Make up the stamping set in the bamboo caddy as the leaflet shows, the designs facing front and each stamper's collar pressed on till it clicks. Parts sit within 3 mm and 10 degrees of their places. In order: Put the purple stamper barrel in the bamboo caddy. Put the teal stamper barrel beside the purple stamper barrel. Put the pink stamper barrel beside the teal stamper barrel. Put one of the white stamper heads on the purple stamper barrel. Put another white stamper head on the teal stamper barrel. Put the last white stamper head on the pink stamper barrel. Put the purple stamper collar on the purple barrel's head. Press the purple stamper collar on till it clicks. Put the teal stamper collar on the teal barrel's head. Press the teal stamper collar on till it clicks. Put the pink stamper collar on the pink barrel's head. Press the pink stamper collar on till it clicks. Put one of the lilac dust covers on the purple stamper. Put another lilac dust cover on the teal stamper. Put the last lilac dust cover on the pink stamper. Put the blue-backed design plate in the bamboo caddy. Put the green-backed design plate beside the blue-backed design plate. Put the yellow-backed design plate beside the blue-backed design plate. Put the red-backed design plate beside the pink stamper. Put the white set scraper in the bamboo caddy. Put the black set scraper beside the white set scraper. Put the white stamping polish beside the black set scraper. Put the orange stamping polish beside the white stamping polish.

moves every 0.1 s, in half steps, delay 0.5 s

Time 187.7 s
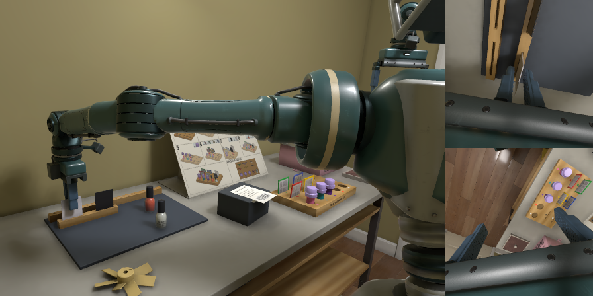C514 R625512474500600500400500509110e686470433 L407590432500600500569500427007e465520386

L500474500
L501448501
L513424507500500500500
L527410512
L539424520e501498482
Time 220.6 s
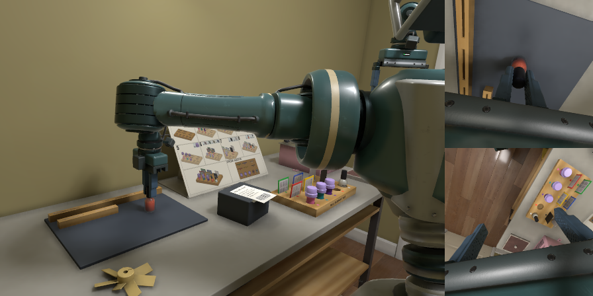C514 R625512474500600500400500509110e686470433 L452590457500600500571500429019e465516385

L536452511
L562454519
L584456527
L603452533
L612450536
L614450536
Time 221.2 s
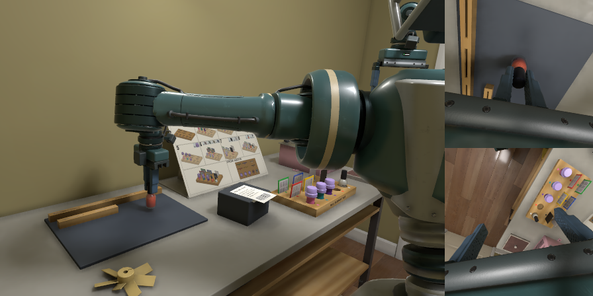C514 R625512474500600500400500509110e686470433 L454584458500600500571500429019e465516384

L613454534
L613460534
L613476537
Re499500501 L617492538e523502593
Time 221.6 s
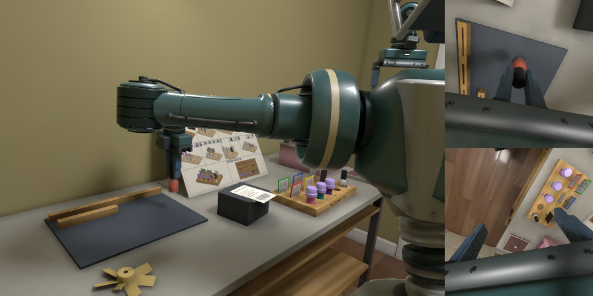C514 R625512474500600500400500509110e686470433 L474573464499600500571501429019e465517391

L623498538
L622498540501498499500
L623502538
L622502540
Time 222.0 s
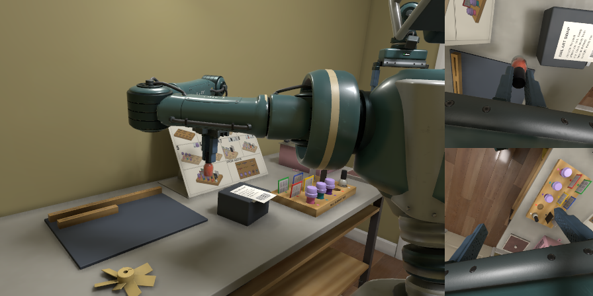C514 R625512474500600500400500509110e686470433 L499564472499600500571501429019e467519407

L622504540
L623506538
L623506538e588496582
L623506538
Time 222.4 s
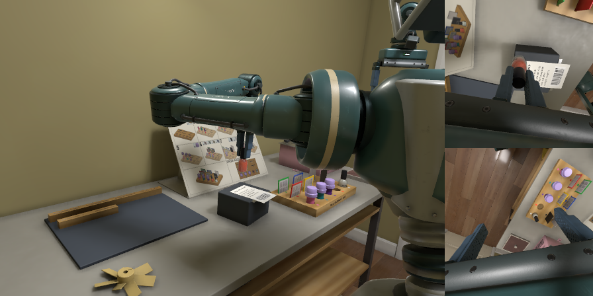C514 R625512474500600500400500509110e686470433 L526563481499600500571501430019e476519430

L623504538
L623506538500502497500
L620506538
L617506536
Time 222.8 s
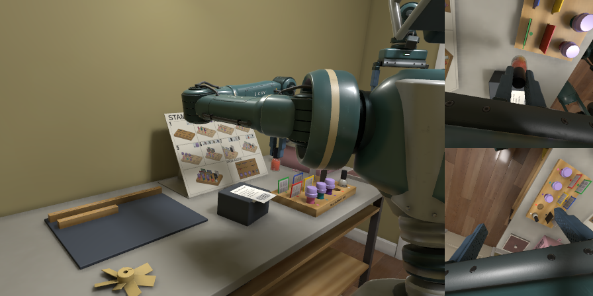C514 R625512474500600500400500509110e686470433 L553564489499600500571501430019e494520451

L599510532
L579520527
L556542519
L542564514
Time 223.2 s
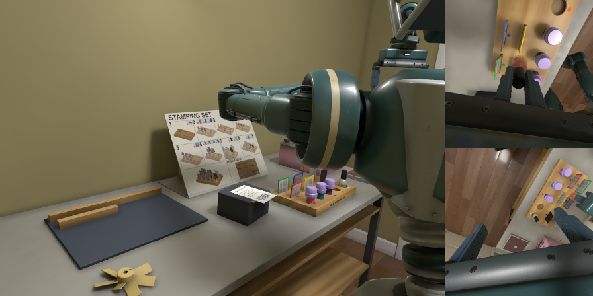C514 R625512474500600500400500509110e686470433 L580566498500600499571500429019e518520464

L523564511
L509554505500500500500
L503532503
hold
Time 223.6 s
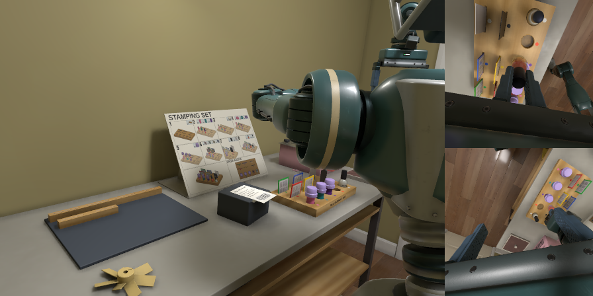C514 R625512474500600500400500509110e686470433 L601569504500600500571500429019e537521467

hold
L499498499
hold
L499502499
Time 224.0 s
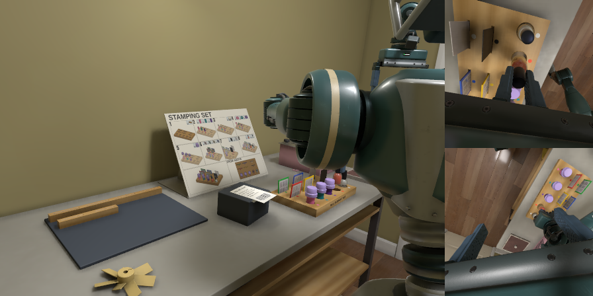C514 R625512474500600500400500509110e686470433 L605582506500600500571500429019e541527467

L500506497
L500510497
L500510500
L499510501
L500512500
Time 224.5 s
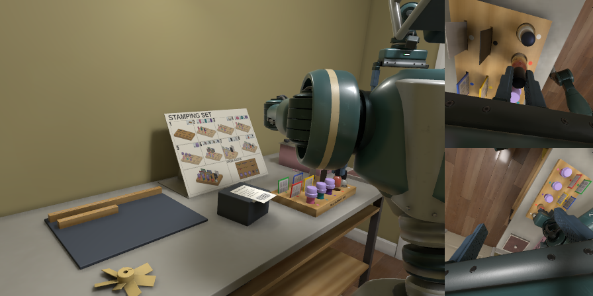C514 R625512474500600500400500509110e686470433 L606582506500600500571500429019e541527467

L500512500
L500512500
L500512500
L500510500
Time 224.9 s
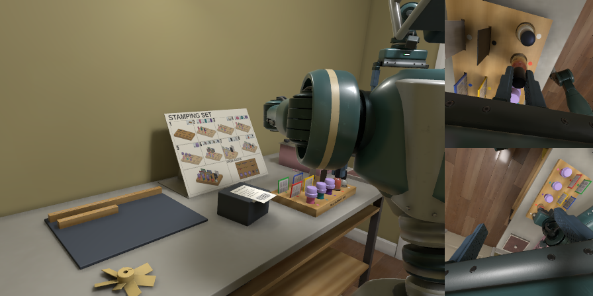C514 R625512474500600500400500509110e686470433 L606584506500600500571500429019e541528467

L500510500
L500508500
hold
hold
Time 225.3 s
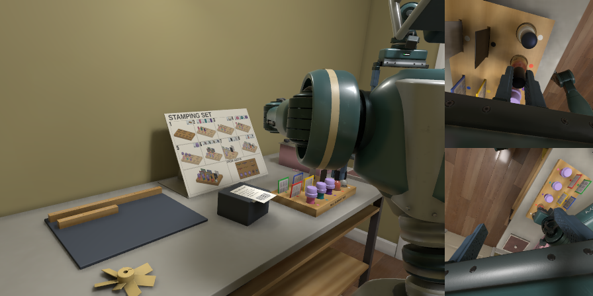C514 R625512474500600500400500509110e686470433 L606587506500600500571500429019e541529467

L500500500
hold
hold
hold
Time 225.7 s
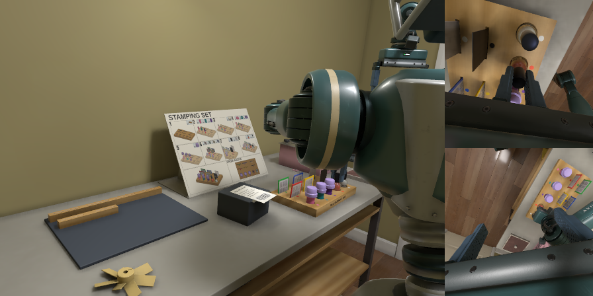C514 R625512474500600500400500509110e686470433 L606589506500600500571500429019e541530467

L500500500500500500511
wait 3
L500494500
L500474500
L497450500
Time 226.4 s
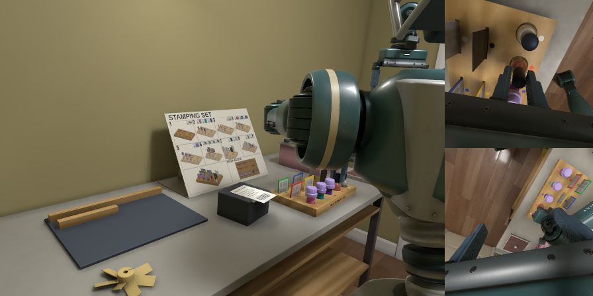C514 R625512474500600500400500509110e686470433 L606589506500600500571500429030e541530467

L493428502
L482418508
L461418518
L446426523
L446436523
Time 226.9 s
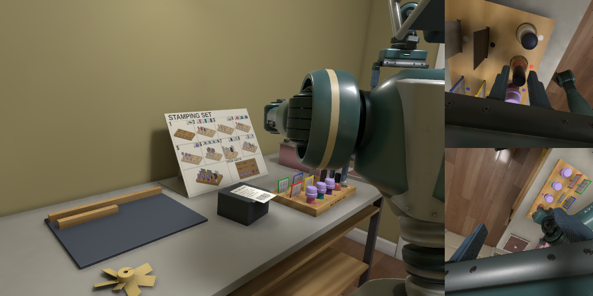C514 R625512474500600500400500509110e686470433 L606586506500600500571500429030e541528467

L461456516
L481478509
hold
hold
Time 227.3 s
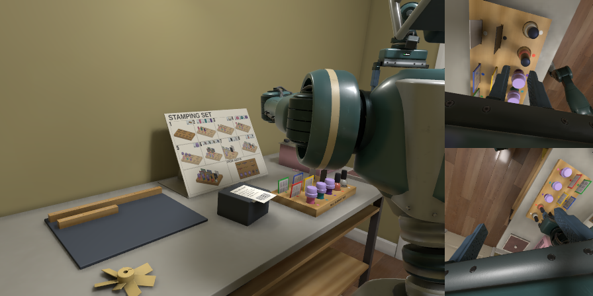C514 R625512474500600500400500509110e686470433 L599567508500600500571500429030e535518467

hold
hold
hold
hold
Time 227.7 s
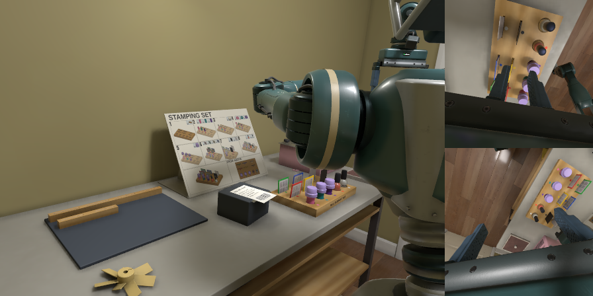C514 R625512474500600500400500509110e686470433 L592559511500600500571500429030e532515467

L500502497
hold
hold
hold
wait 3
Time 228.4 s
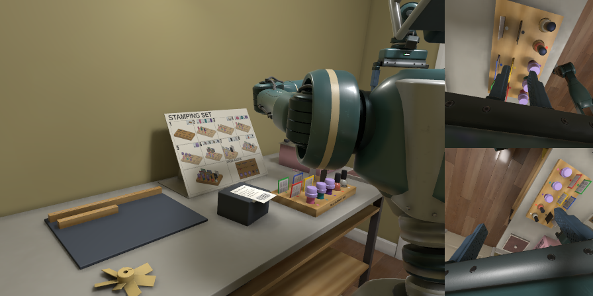C514 R625512474500600500400500509110e686470433 L592559511500600500571500429030e532515467

hold
hold
hold
hold
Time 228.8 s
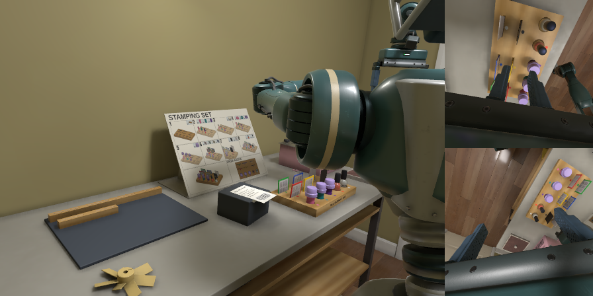C514 R625512474500600500400500509110e686470433 L592559511500600500571500429030e532515467

hold
hold
hold
hold
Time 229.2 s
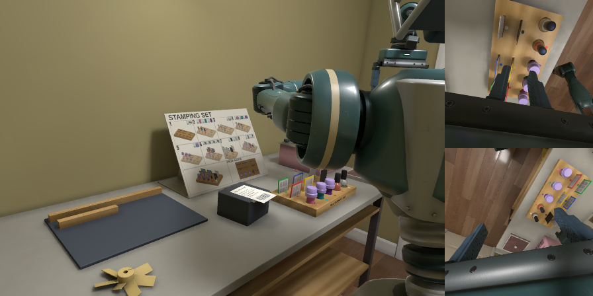C514 R625512474500600500400500509110e686470433 L592559511500600500571500429030e532515467

done
